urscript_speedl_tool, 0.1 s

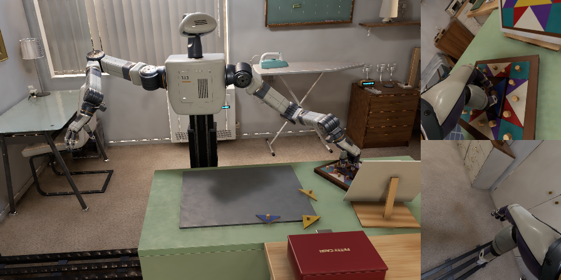R -619 663 1454, 0 100 0, -67 0 -74, 96, tips 15 -12 123, 21 106 124, 4 106 125, -13 107 122, -28 104 102. L 576 784 1347, 0 100 1, -92 0 40, 2, tips 15 -34 124, 17 -57 126, 6 -44 71, -10 -40 63, -21 -39 57. Base. Camera 1684, -2 42 91, 100 4 0

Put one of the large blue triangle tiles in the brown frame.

speedl(in_tool([0.000, 0.000, 0.000, 0.00, 0.00, 0.00]), a=5) # right
rq_move(0) # right
set_thumb([0.000, 0.000, 0.000]) # right
set_index([0.000, 0.000, 0.000]) # right
set_middle([0.000, 0.000, 0.000]) # right
set_ring([0.000, 0.000, 0.000]) # right
set_little([0.000, 0.000, 0.000]) # right
speedl(in_tool([0.005, 0.000, 0.016, 0.00, 0.00, 0.00]), a=5) # left
rq_move(255) # left
set_thumb([0.000, 0.000, 0.000]) # left
set_index([0.000, 0.000, 0.000]) # left
set_middle([0.000, 0.000, 0.000]) # left
set_ring([0.000, 0.000, 0.000]) # left
set_little([0.000, 0.000, 0.000]) # left
set_base([0.000, 0.000, 0.00])
